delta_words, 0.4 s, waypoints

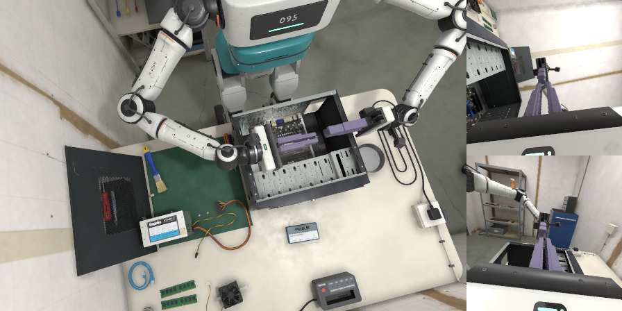R 223 764 226, 96 14 25, 25 0 -97, 7. L 278 765 248, -96 -14 -25, 13 -99 3, 13. Base. Camera 1802, -1 97 22, 100 1 0

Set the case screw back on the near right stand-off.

R left 10 up 2 near 3 tipaway 0 close 1 L right 7 down 1 away 1 tipaway 0 B500500500
